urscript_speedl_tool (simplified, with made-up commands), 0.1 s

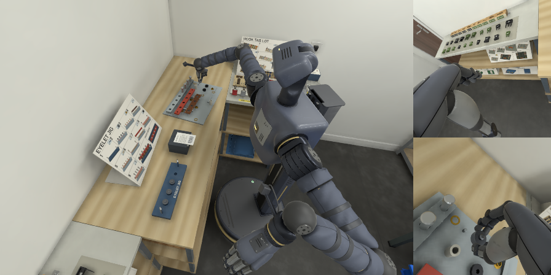R -29 919 1374, 0 100 0, 20 0 98, 20, tips 15 29 124, 24 63 126, 6 64 125, -10 42 56, -22 42 51. L 125 674 142, 0 100 0, 91 0 42, 96, tips 15 12 123, 21 -106 124, 4 -106 125, -13 -107 122, -28 -104 102. Base. Camera 990, 2 76 65, 100 -2 0

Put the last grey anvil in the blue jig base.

right: speedl(in_tool([-0.010, -0.152, -0.146, 0.01, 0.01, -0.27]), a=5)
right: rq_move(241)
right: set_thumb([0.000, 0.020, -0.010])
right: set_index([0.000, -0.011, -0.010])
right: set_middle([0.000, -0.011, -0.010])
right: set_ring([0.000, 0.000, 0.000])
right: set_little([0.000, 0.000, 0.000])
left: speedl(in_tool([0.000, 0.000, 0.000, 0.00, 0.00, 0.00]), a=5)
left: rq_move(0)
left: set_thumb([0.000, 0.000, 0.000])
left: set_index([0.000, 0.000, 0.000])
left: set_middle([0.000, 0.000, 0.000])
left: set_ring([0.000, 0.000, 0.000])
left: set_little([0.000, 0.000, 0.000])
set_base([0.000, 0.000, 0.00])
